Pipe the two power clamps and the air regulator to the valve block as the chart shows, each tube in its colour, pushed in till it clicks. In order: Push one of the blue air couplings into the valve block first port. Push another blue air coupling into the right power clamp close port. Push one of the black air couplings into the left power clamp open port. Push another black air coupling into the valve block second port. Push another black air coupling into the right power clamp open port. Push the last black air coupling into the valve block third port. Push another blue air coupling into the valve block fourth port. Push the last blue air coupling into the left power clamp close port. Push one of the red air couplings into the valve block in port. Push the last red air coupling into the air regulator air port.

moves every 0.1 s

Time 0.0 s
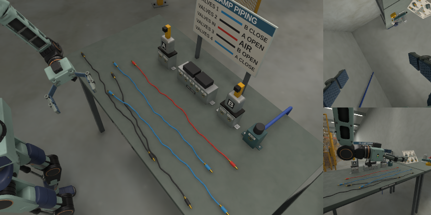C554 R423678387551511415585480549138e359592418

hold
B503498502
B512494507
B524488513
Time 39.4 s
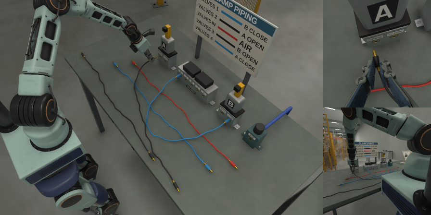C554 R485736506534591525559500420012e407618445

R507500499
R514499499
R513499501
R509500504
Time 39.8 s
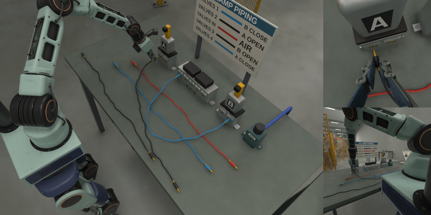C554 R489735506533591524560500420012e410619446

R507500505
R506500504
R506499505
R506499505501500499500
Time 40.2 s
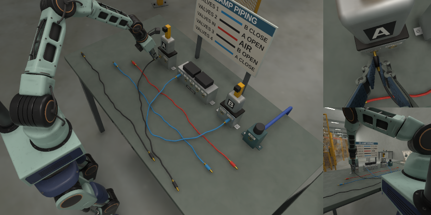C554 R492735508533591524560500420012e412621446

R506499504
hold
R502499502
hold
hold
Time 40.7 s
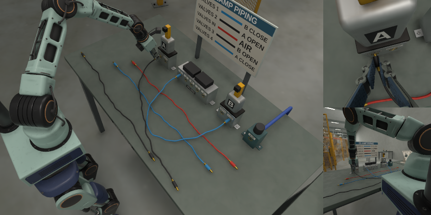C554 R493735508534591525560500420012e412622447

R504499503
R506499504
R508498506502500498500
R511498509
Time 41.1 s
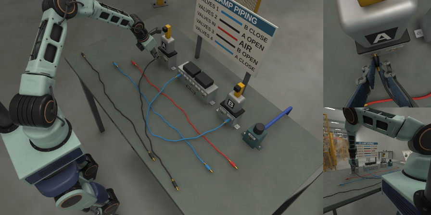C554 R493735508533591525560500420012e413622447

R514498511503501497500
R516497512503500496500
R513497510
hold
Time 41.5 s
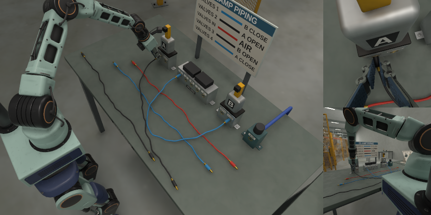C554 R494735509534591524559500420012e413624447

R509498507502500498500
R505499504501500499500
R502500502501500500500
R500500500500500500500
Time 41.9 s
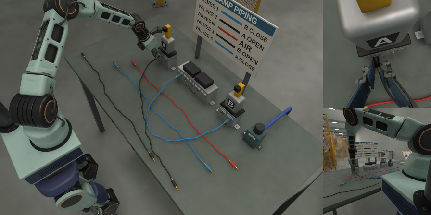C554 R494735509533591524559500420012e414623447

hold
hold
R500501500500500500517
hold
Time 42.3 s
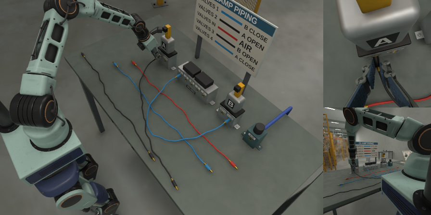C554 R494735509533591524560500420014e413623447

hold
R500500500
R499497499
R494485495
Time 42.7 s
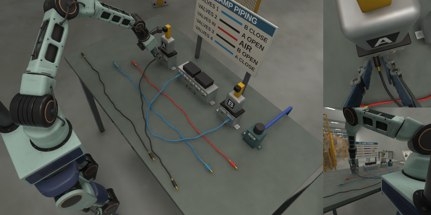C554 R494735509533591524559500420029e413623447

R489471488500501500500e483476490
R489465476500505500500e478471486
R492469465500509500500e478471484
R498481455500513500500e482476486
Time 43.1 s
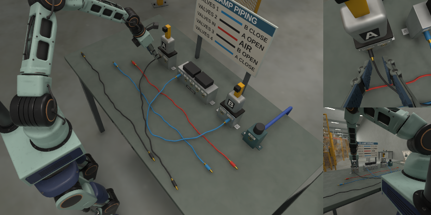C554 R489722499535591522554500416029e405610441

R503493449499516501500e487484490
R507501447499517501500e490490493
R508503446499517500500e492493494
R507503445499518500500
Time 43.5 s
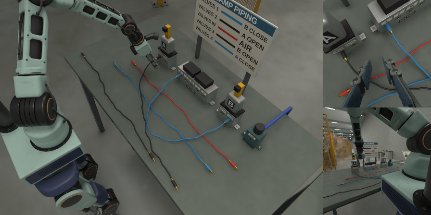C554 R491721476539591514532501405029e401604436

R507502445499518500500
R507503445499518500500
R508503445499517500500
R507502447499517500500
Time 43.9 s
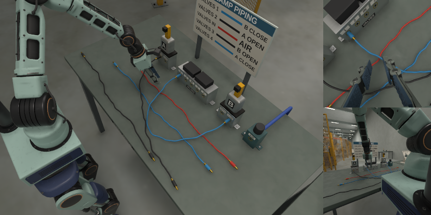C554 R494721452541591503506500400029e401601434

R507502447499517500500
R507503447499517500500e505502501
R507503446499517501500e508502502
R507503446499517501500
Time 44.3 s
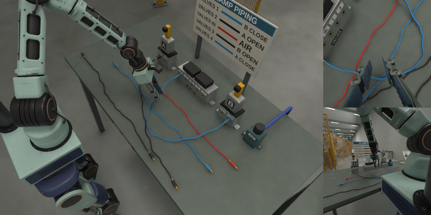C554 R497722429540591492480500402029e404600433

R507502445499518500500
R507503447499517500500
R507503445499517500500
R507502447500517500500
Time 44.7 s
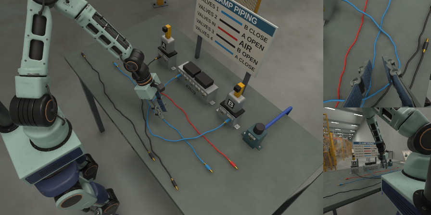C554 R500724405536591482456500410029e412600431

R507502446500518500500
R506502448499517500500e524508500
R506502447499517500500e526509500
R507502446499517500500e530509496
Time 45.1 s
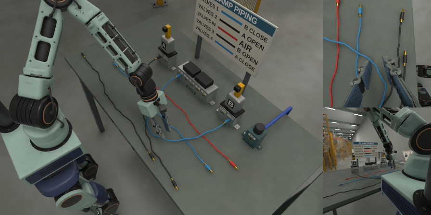C554 R502724381530592473433500426029e423601430

R507503447499516500500e532509494
R507504448500517500500e534511492
R507507449500517499500e537514491
R509516452499515499500e541519489
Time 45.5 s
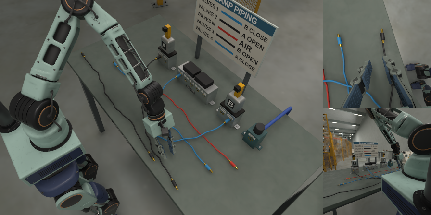C554 R505727358522592466416500445029e439606425

R510525457499514500500
R509530469500509500500
R507527481
R504515492
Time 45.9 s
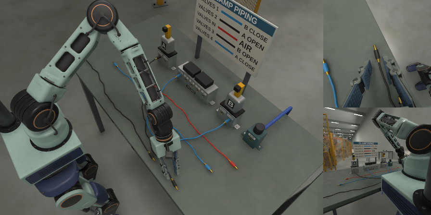C554 R509738343517591463410499457029e456615418

hold
hold
hold
R501507495500499500500
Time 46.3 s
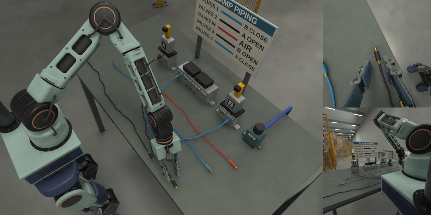C554 R509739343517591463410500457029e457615417

R502514490500498499500
R502514491500498499500
R502510495
R501507499
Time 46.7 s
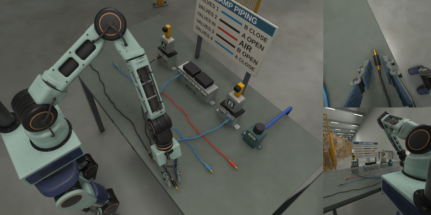C554 R510745339519591463411500455029e462614410

R501505499
hold
R500502500500500500490
R500502500500500500490
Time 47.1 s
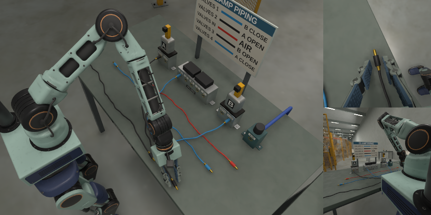C554 R510746339519591463411500455028e462615410

R501502500500500500490
R502502501501500500481
hold
hold
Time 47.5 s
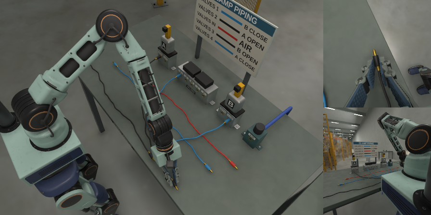C554 R510746339518591464411500455013e463615410

hold
hold
hold
hold
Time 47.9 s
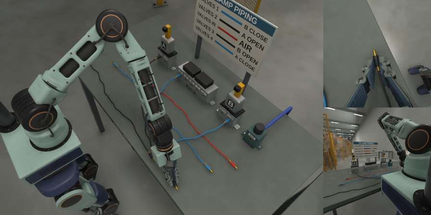C554 R510746339518591464411500455012e463615410

R501485500500498500500
R501468501500496500500
R499459505500492500500e473475506
R499457511500486500500e468470502
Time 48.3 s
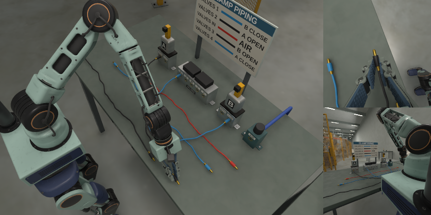C554 R510732341522591466416501446012e455607411

R500464522499483501500e466471502
R500472532499483500500e466475504
R500483540499483500500
R500492545500482501500
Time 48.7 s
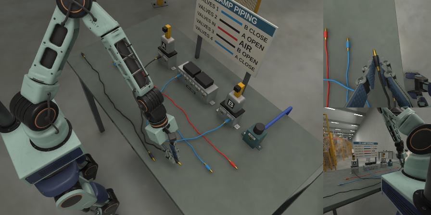C554 R510721356530591472433500426012e441596412

R500498547500482501500
R500500548500482500500
R499500547501482500500
R500499547501482500500
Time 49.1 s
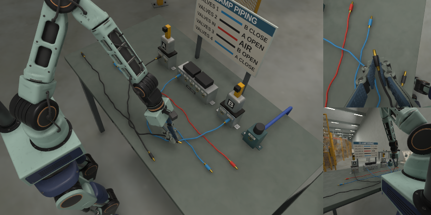C554 R510721376536591481455499411012e433591412

R500500546501482500500
R500500548500482500500
R500499548500482500500
R499499547501482500500
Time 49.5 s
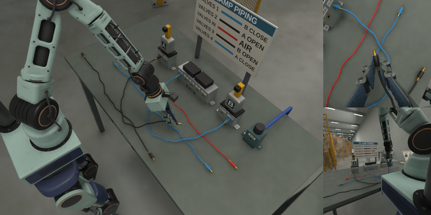C554 R510721397540591491481499402012e428589412

R500499547501482500500
R500499546501482500500
R499500547500482501500
R499499547500483500500e498503504
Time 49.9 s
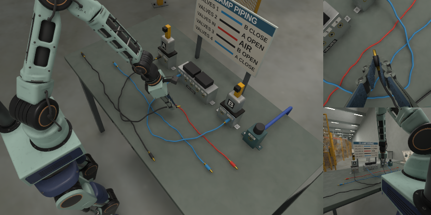C554 R510721418540592502508499400012e427589412

R499499548501482500500e500503503
R499499547501482500500e503503502
R500499547501482500500
R500500547500482500500
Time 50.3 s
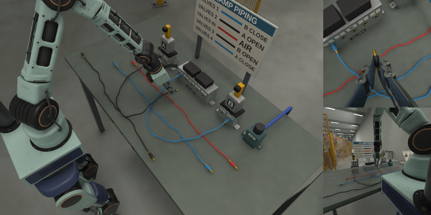C554 R510721439538591513535499406012e427590414

R501503546500482500500
R502509544501483500500
R506521537501485500500
R510530529501488500500
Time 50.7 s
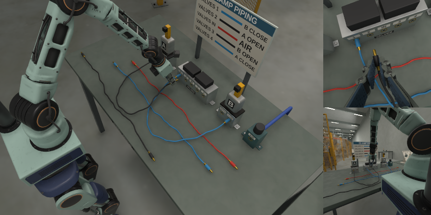C554 R512728456533592521556499417012e434596418

R514529521501493500500
R516523514
R510512507
hold
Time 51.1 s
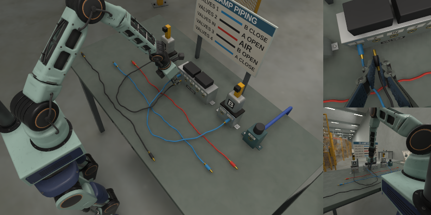C554 R517736462532592523560499420012e443604421

hold
hold
R507500499
R513500498
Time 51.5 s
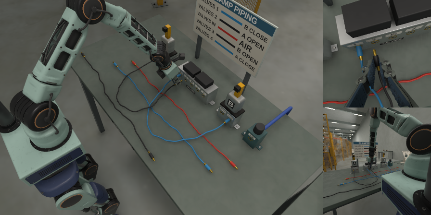C554 R519735461533592523560499420012e443605421

R513500501
R510500504
R507499505
R506500505
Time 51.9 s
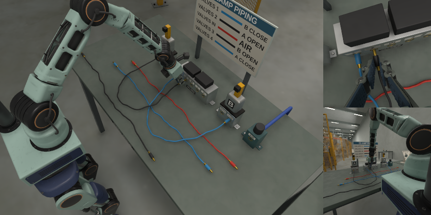C554 R523736463532592523560499420012e445607422

R506500505501500499500
R506499505
R506499504501500499500
hold
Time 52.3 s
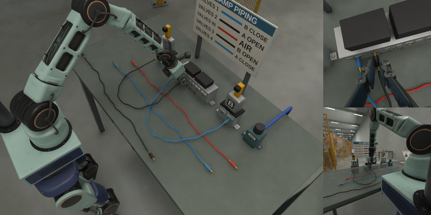C554 R525736464533591524560500420012e446608422

R502499502
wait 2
R503499503
R505498504501500499500
R508498506501500498500
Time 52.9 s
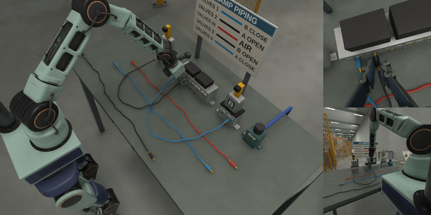C554 R525736464533591524560500420012e446609423

R511498508502500497500
R514497510503500496500
R516497512503500496500
R513497510
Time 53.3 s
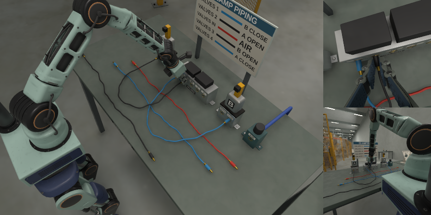C554 R526736465533591525560500420012e447610423

hold
R508498507501500498500
R504499503500500499500
R502500501500500500500
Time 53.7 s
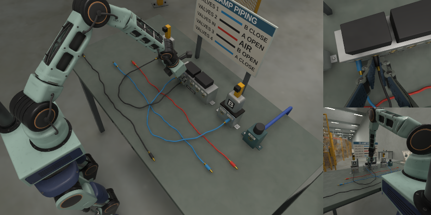C554 R526736465533592524559500420012e446610424

R500500500500500500500
hold
R500500500
hold
hold
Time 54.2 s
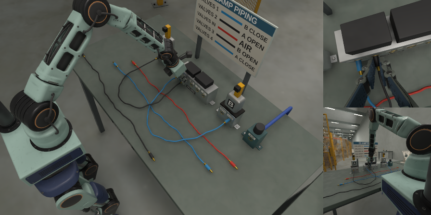C554 R526736465533592524559500420012e446610423

R499500500500500500517
hold
hold
hold
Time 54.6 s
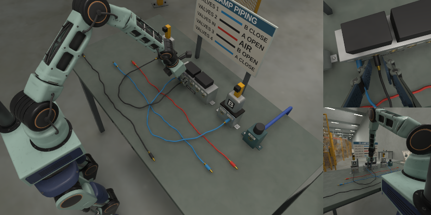C554 R526736465533592524559500420030e446610423

hold
hold
R497492497e494495501
R492478492
R486469486500503500500
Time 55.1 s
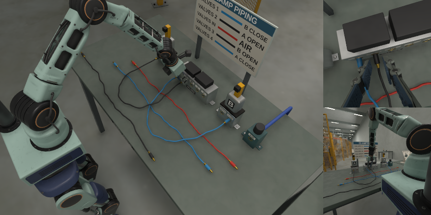C554 R524731463533591524559500420030e443606422

R482469478500508501500
R480476472499512501500
R482487469499516500500
R483496468499518500500
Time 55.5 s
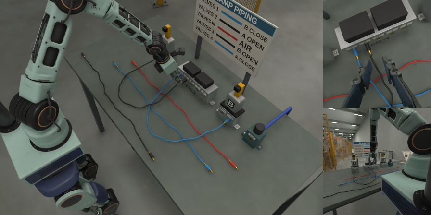C554 R516721452536591518545500411030e431595419

R484501466499518501500
R484503466500518501500
R485504466500519500500
R484504466499519500500
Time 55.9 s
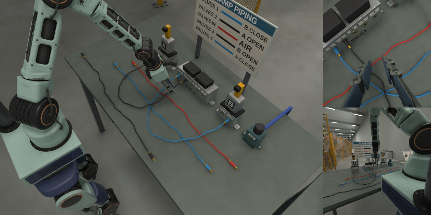C554 R509721437539592508519500402030e423593420

R484503467499518501500
R485503466499519501500
R485503465499519500500e479507514
R484503467499518500500e481507513
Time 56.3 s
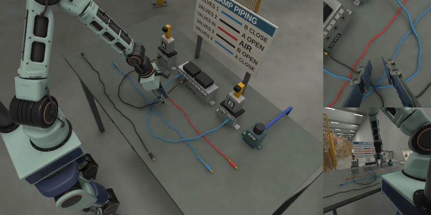C554 R502722422540592496491500400030e415593424

R484503467499518500500
R485503466499518500500
R485504466499518500500
R484504466499519501500
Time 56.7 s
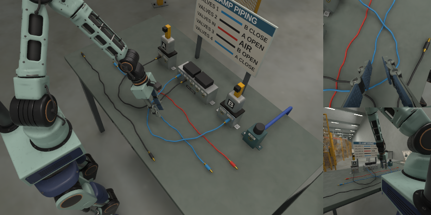C554 R495723408537592486464500407030e409595427

R484503466499519501500
R484503466500518500500
R484503467500518500500
R485504466499519500500
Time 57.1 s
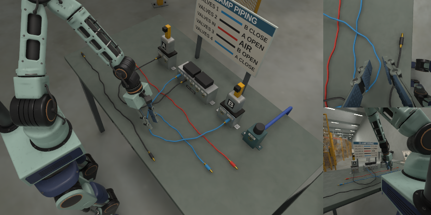C554 R488724393532592476440500420030e407597430

R488507468499519500500e505515513
R493514469500517500500e517515511
R496522469500517501500e531516508
R500527473499513500500
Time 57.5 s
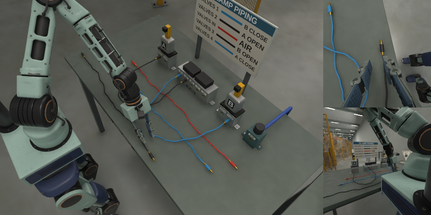C554 R484731379524592468420500440030e415604434

R504528480500506500500
R504520488
R502509495500500500500
R500501500
